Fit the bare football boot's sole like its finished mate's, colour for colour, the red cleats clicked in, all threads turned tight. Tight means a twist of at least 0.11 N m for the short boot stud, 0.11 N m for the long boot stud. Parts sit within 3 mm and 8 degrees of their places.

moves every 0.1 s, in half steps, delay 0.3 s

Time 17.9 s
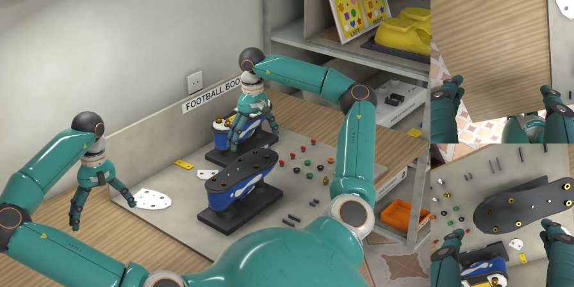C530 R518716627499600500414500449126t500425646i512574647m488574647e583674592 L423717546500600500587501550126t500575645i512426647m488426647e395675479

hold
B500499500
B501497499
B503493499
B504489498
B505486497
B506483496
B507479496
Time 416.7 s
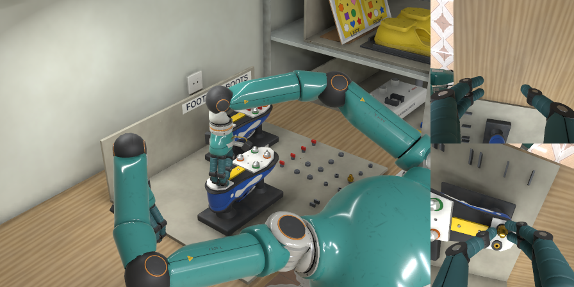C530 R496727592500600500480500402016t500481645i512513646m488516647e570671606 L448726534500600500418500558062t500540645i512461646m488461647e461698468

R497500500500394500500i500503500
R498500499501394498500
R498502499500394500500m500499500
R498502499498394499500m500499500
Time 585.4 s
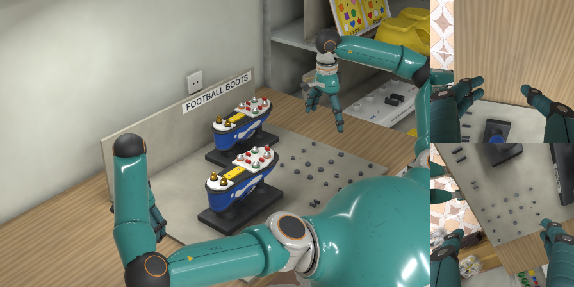C530 R571713648500600500455500589126t500425645i512574646m488574647e642680641 L448726534500600500418500558062t500540645i512461646m488461647e461698468

done
